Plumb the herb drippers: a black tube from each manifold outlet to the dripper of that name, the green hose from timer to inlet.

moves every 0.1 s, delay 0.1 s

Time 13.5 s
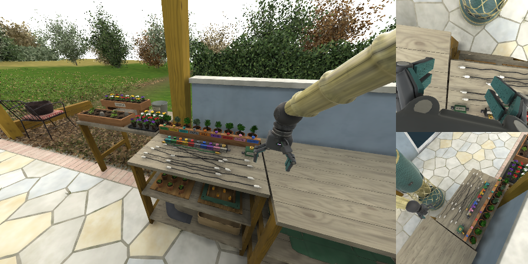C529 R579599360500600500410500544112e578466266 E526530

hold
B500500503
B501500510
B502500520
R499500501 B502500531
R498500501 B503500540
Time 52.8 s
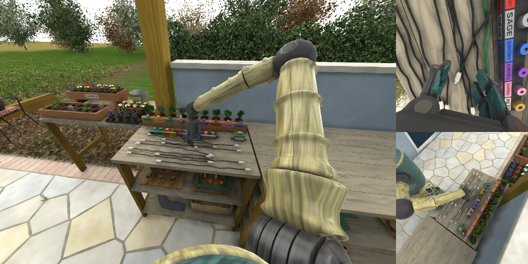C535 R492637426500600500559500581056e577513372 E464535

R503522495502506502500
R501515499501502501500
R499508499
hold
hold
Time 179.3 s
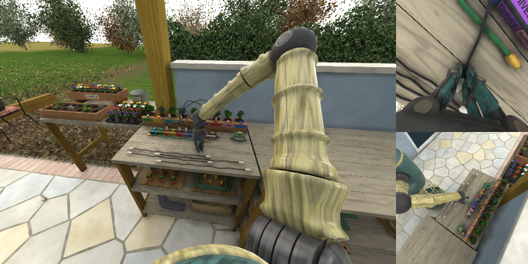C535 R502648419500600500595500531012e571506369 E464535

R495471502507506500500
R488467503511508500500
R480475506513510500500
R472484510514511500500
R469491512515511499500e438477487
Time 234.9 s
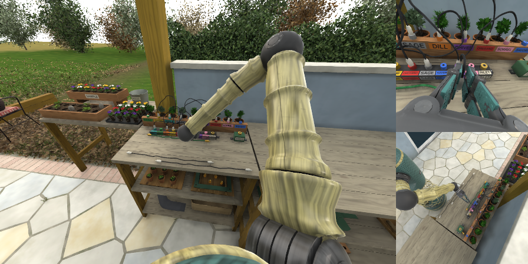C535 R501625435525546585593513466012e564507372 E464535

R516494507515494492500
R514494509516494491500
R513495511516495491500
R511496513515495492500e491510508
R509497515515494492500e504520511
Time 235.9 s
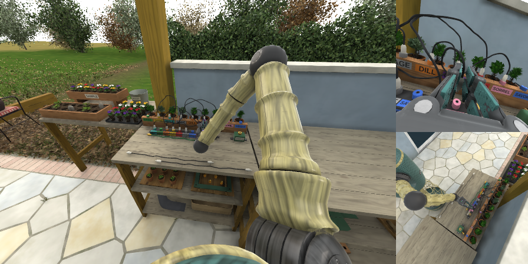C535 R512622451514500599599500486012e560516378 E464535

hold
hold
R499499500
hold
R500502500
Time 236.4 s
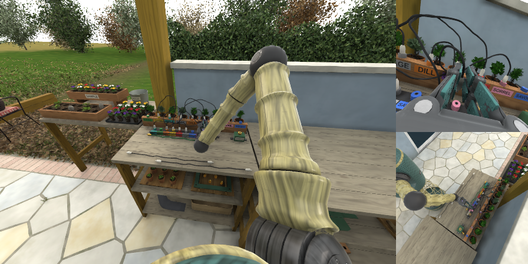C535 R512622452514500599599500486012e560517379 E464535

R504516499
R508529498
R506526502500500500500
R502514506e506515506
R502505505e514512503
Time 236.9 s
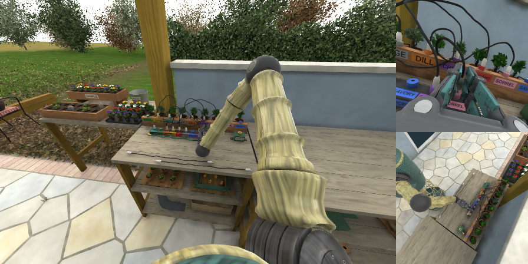C535 R514632452514500599599500486012e559524382 E464535

R503502502e515509501
R500502502e507505501
R497502502e500503501
R498505501
R499510500
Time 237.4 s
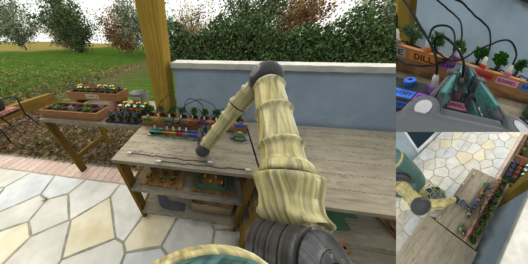C535 R515633454515500599599500485012e564528384 E464535

R500515500499500501500
R499517500
R499516500500499500500
R499514499500499500500
R499513500494499501500
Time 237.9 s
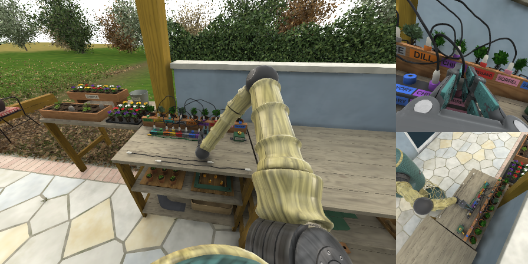C535 R515635455514495599599500486012e562532387 E464535

R499511502489500501500
R499504501493500501500
R499498500499499500500
R498496499
R499496499e498496499
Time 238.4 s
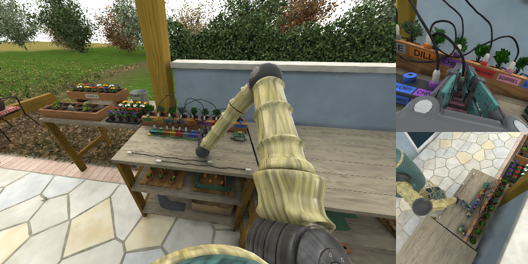C535 R515635454514500599599500486012e564530384 E464535

hold
R499496499501500500500
hold
R499496499501500500513
hold
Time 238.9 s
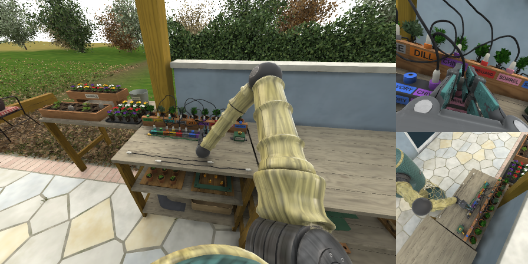C535 R515635454514501599599500486013e563529384 E464535

hold
hold
R500501497500500500531
R497497483499499499500
R495493469497498498500
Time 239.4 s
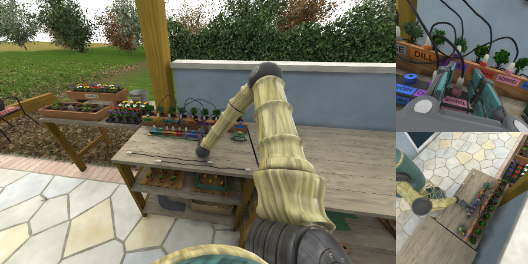C535 R515634453514500599599500486049e563529384 E464535

R495490470494494495500
R497488479490491492500e508466482
R497488485488490491500e509463479
R497487486488490491500e510462476
R497487486488490491500e509462474
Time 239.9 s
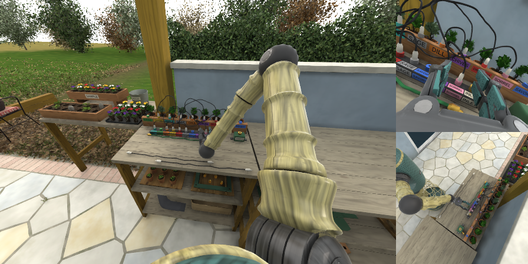C535 R512629440501516599599486502056e567516377 E464535

R498488485488490491500e507463473
R498491484488490492500e505464473
R498494483487490491500
R499496482487490491500
R499498481488490491500
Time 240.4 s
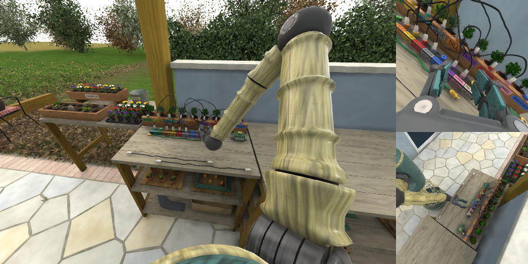C535 R511624431486539591593473526056e570496362 E464535

R500500481488490491500
R500502481488490491500e491475477
R500504481488490491500e488477479
R500504481487490491500e486479480
R500505481487490491500e484480481
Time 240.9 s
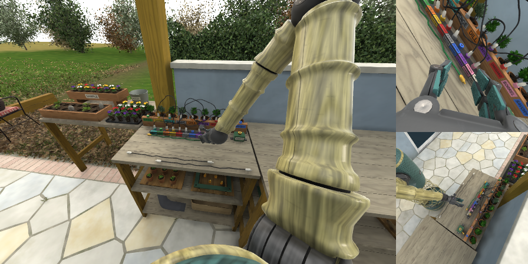C535 R511625421478561576580467550056e567482350 E464535

R501505481488489491500e481482483
R500505481488489491500e480484485
R500505481487490491500e478485486
R501505481487490491500e476487487
R501504482488490491500
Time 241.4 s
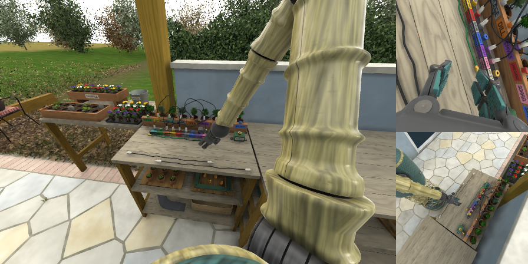C535 R512629409477582552560470574056e555472339 E464535

R501505483488490491500
R501506483488490491500
R500506484488489491500
R500505485488489491500
R501505485488490491500
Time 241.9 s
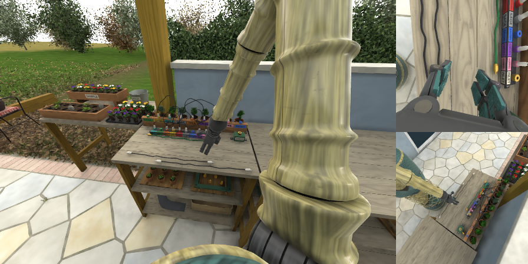C535 R512631401483594530541479589056e544469336 E464535

R501506486488490491500
R500506488488490491500
R501506487488490491500
R501507484489491492500
R501509482492494494500
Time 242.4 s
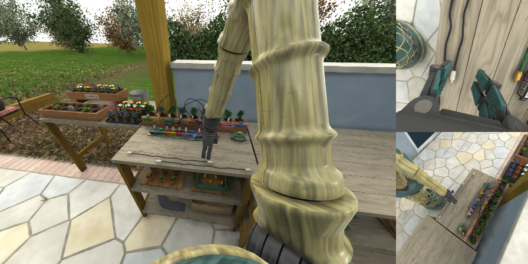C535 R513635393496600506521495598056e530470337 E464535

R501506488496497497500
hold
hold
hold
hold
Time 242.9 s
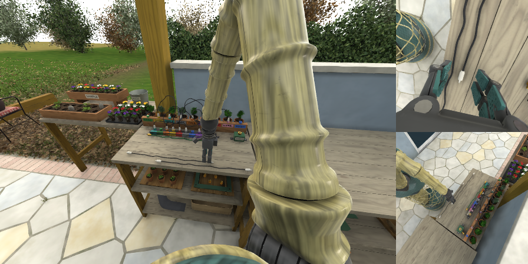C535 R513637389500600500516500599056e525471338 E464535

hold
R500500500
R500501500
Re504501502
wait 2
R500515501500500500467
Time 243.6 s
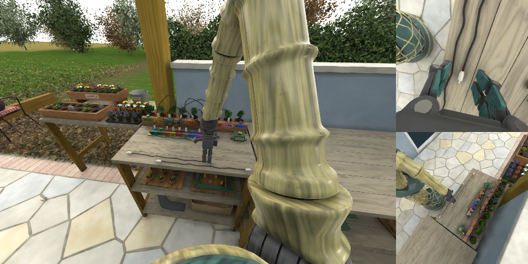C535 R513637389500600500517500599056e526471338 E464535

R501529502
R501527502
R500516501
R500506498
R499502498500500500490
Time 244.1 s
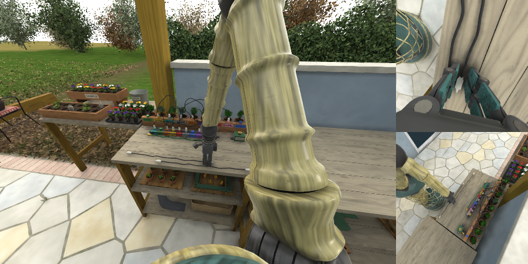C535 R514647390500600500517500599023e524478347 E464535

R500502500499500500477
R500502501500500500500
hold
hold
hold
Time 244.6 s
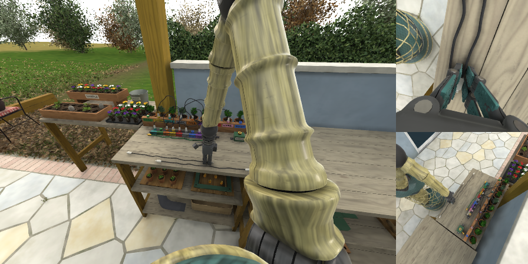C535 R514648390500600500517500599012e523478347 E464535

R499487502503500502500
R498473503507501505500
R496470505510502509500
R494476509512503511500
R491484516513504512500
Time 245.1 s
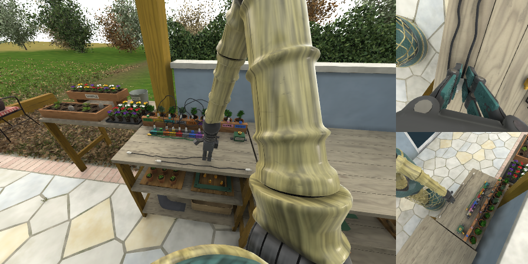C535 R513639391493599510518492598012e532472341 E464535

R488488521513504513500
R486491521513504513500
R486492522512505513500
R486494522512506514500
R486494522511507514500e542519514
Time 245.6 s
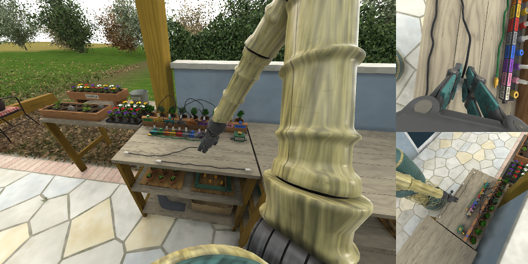C535 R506632402472590534530475592012e555473341 E464535

R487493521511508514500
R486493521511508513500
R487494521510509513500
R488494520510510513500
R489494519510511513500
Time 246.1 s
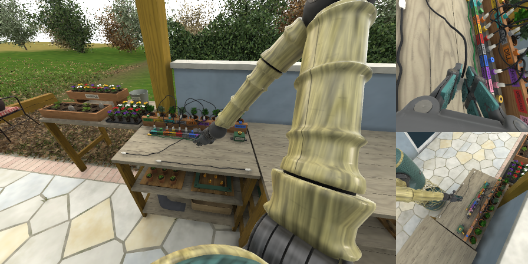C535 R499629414459572556551468580012e575484349 E464535

R489494519509511512500e515526520
R489495518509511512500e508525520
R489495518509512511500e505526521
R490495517509513511500e502526521
R490495516509513511500e497526522
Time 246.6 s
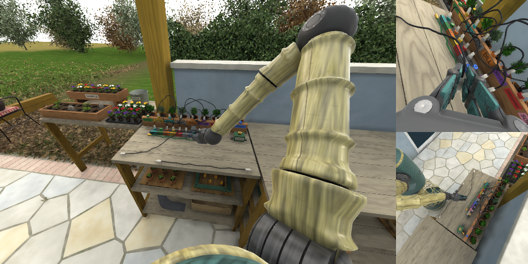C535 R493626425459551576573469560012e582497359 E464535

R490495515509513510500e492524521
R491495516509513510500e487522521
R492496516509513510500
R493496516508513509500
R494497516509514509500
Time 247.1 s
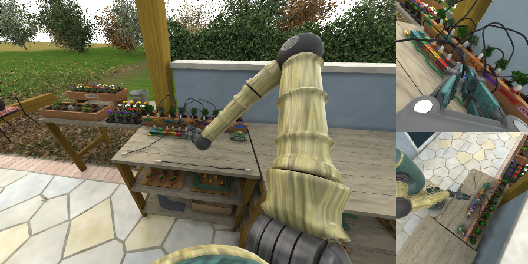C535 R488623435475529592592479532012e575512373 E464535

R494497515509514509500
R495498515509514508500
R497498515509514507500e473517515
R499499515509514507500e472518514
R499499516509514507500
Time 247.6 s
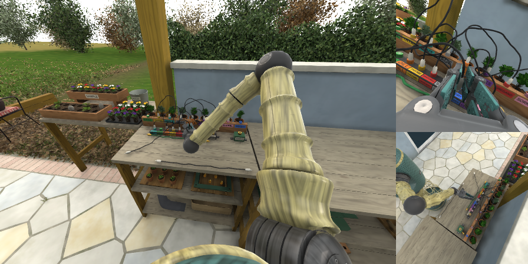C535 R486621443495512599599489506012e564521380 E464535

R501500522508512506500
R502501527506509505500
R502501520503505503500
R502500510
R500499504
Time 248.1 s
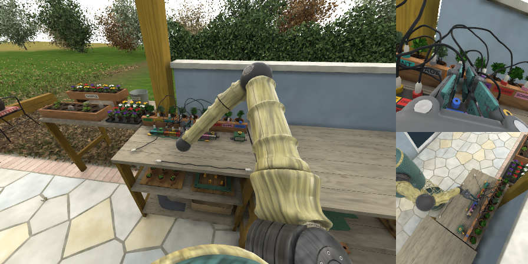C535 R487622454514501599599500486012e555530385 E464535

R500499501
hold
hold
hold
hold
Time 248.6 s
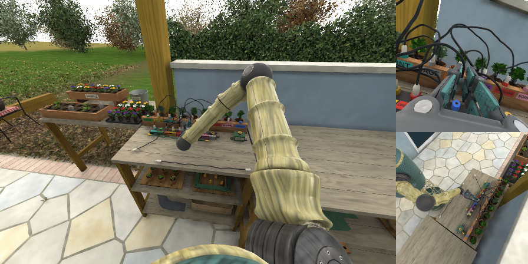C535 R487622456514501599599500486012e556530386 E464535

hold
hold
hold
hold
R504516497
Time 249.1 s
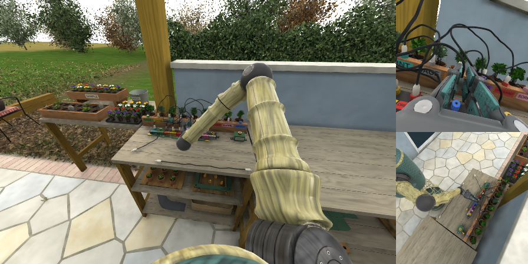C535 R487622456514501599599500486012e556530386 E464535

R508530497e492519508
R506526502501500500500e492516507
R502513506e495510504
R502505504e499504501
R503502502
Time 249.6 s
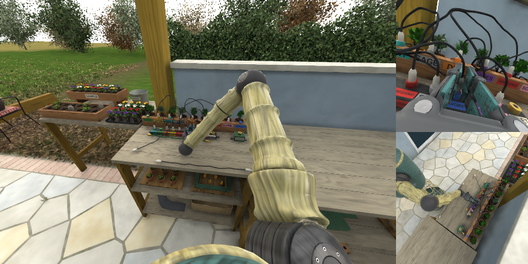C535 R489632456514500599599500486012e553537388 E464535

R501502503
R498504503
R499507500
R500511500
R500516500498500500500
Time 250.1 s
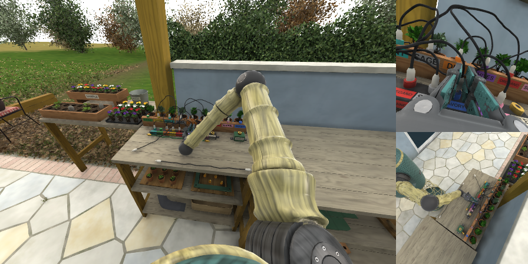C535 R489633458514499599599500486012e552538389 E464535

R500518500
R500519499499500500500
R500516499501500500500
R499514500495499500500
R500511502489499501500
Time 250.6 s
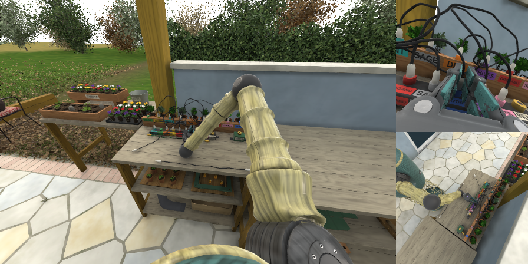C535 R489635458515494599599500485012e550541391 E464535

R500505501492499501500
R499498500498500500500
R499497499500500500500
R500497499
hold
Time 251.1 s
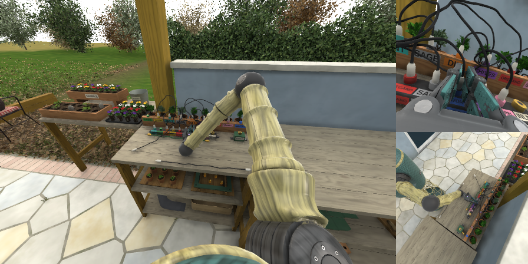C535 R490635457514500599599500486012e553539389 E464535

hold
R499497499501500500513
hold
hold
hold
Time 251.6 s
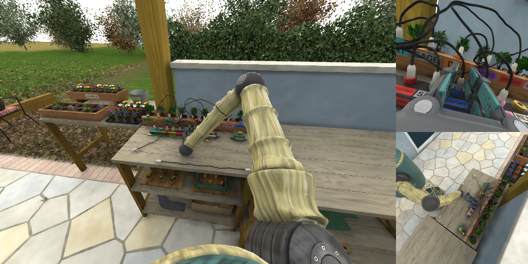C535 R490634458514500599599500486025e553539389 E464535

R499499491499500500531
R497494473499501500500e499492498
R495487464496502503500e504486495
R494479466491505506500
R492477471487507508500
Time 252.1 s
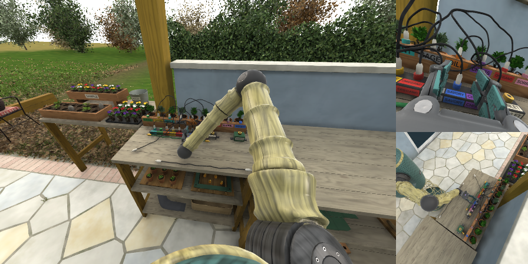C535 R488632448515504599599502485056e554535388 E464535

R487478475486507509500
R478484479486507509500
R469493484486507509500
R463500489486507508500
R462503492486507508500
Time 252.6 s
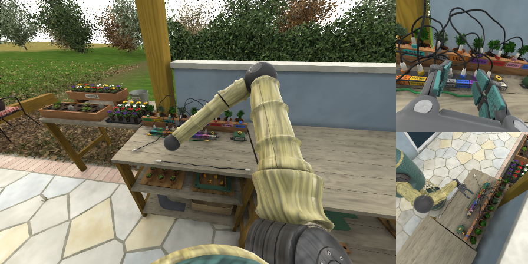C535 R479623435525532592595512470056e558530385 E464535

R462504493486506509500
R462504493486506509500
R462505492486506509500
R462504492486507509500
R463504493486507509500
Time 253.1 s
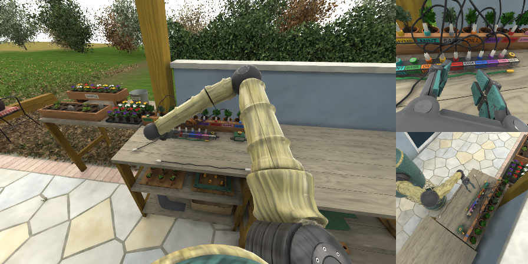C535 R457625431528559576587517454056e546533388 E464535

R462504493486506509500
R462505492486506509500
R462504492486506509500
R463504493486506509500
R463504493487506509500
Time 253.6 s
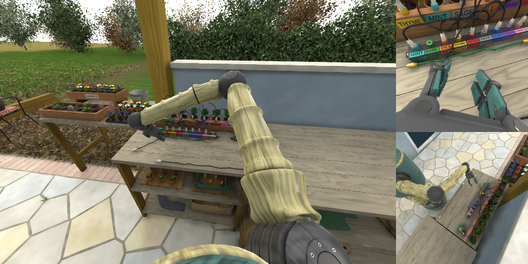C535 R436628427525581553577516438056e534538389 E464535

R463504493487507509500
R462505492486507510500
R463505492486506510500
R465506493487506509500
R468507494487506509500
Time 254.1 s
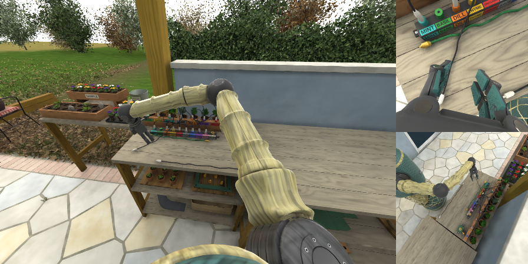C535 R413630422514596524565509424056e519548390 E464535

R471509494486506509500
R474511494488506508500
R475513495491505507500
R480511496494503505500
R491505498
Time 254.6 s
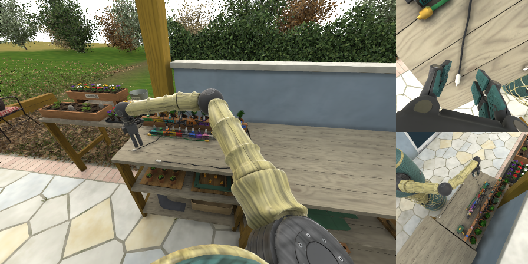C535 R399635420502600502556501417056e513557391 E464535

hold
R501499500500500500500
hold
hold
R501512499500495500466
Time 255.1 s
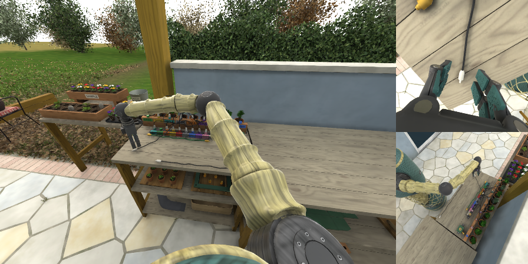C535 R397637419500600500555500416056e511558391 E464535

R502522498500490500500
R501523499500493500500
R500516500
R500508499500499500500
R500502499
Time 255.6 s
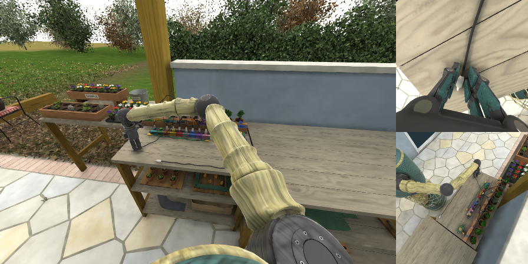C535 R397646419500600500563500422022e511563391 E464535

hold
R500500499500500500490
hold
R500499500
hold
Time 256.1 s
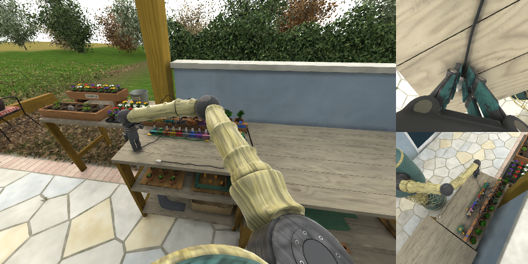C535 R397646419500600500563500423013e511563391 E464535

R500498500
R498492503
R496487506
R495495507
R495509507e493511500
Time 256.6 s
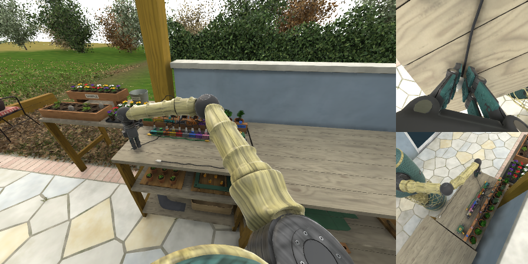C535 R396643421500600500563500422013e510562391 E464535

R497516504
R499515501
R500509499
R500509499501500500493
R500508499500500499493
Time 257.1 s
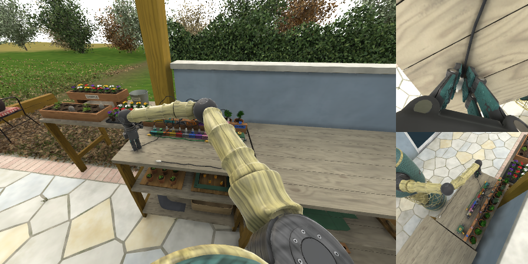C535 R395648423500600500563500422013e508566391 E464535

R500507500500500499493
hold
hold
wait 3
R503488500503502498500
R509470501505505497500
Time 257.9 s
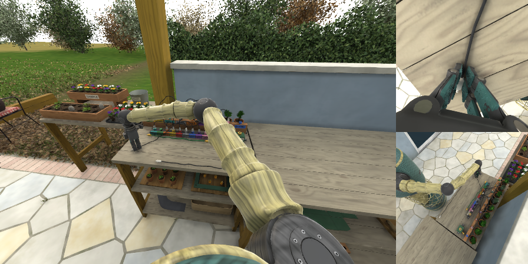C535 R395648422500600500563500422012e508566391 E464535

R524464502507507495500
R539473502509508493500
R549484504509509492500
R553489505509509491500
R554490505509509491500
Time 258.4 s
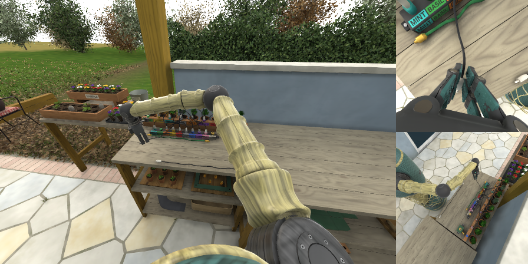C535 R417634424514598517550508414012e523550391 E464535

R554490505508509490500e529487500
R554491505507508490500
R555492505507506489500
R554490504507505489500
R554490504507505489500
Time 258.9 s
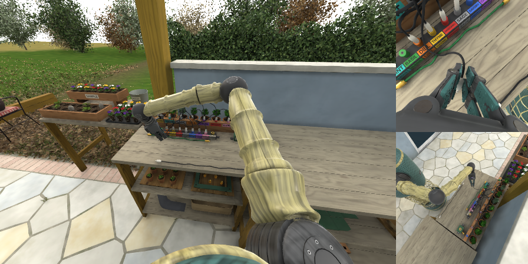C535 R444629426532591527541512410012e537543391 E464535

R554491504507504489500
R554491505506503488500
R554491505506501488500
R554490504506500488500e531494495
R554490504505499488500e532496494
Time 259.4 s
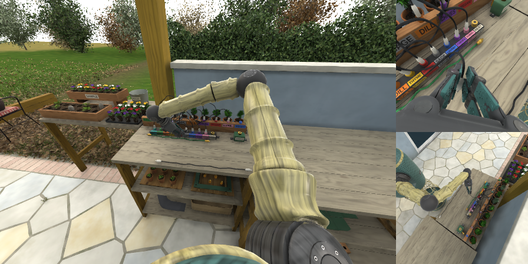C535 R473624429550579536540516409012e553536388 E464535

R554491505505497488500e533496493
R554491505506496488500e533492491
R553490504506495488500e528480486
R553489504506493488500e529480484
R553489504506492488500
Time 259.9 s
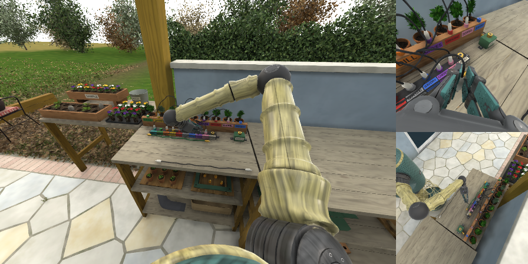C535 R506618432563560550552516416012e575529381 E464535

R554490504506491488500
R554491505506490489500
R553490505506489489500
R552489504507488489500
R545491503507488491500
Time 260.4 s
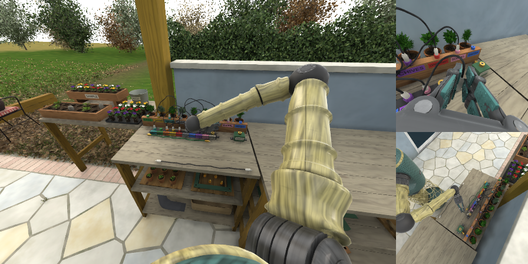C535 R536613434561541568570512430012e603531370 E464535

R537493503506490492500
R532494503505491493500e540509476
R528494502505491494500e535507476
R525495501505492495500e524495478
R524496502504493495500e509476480
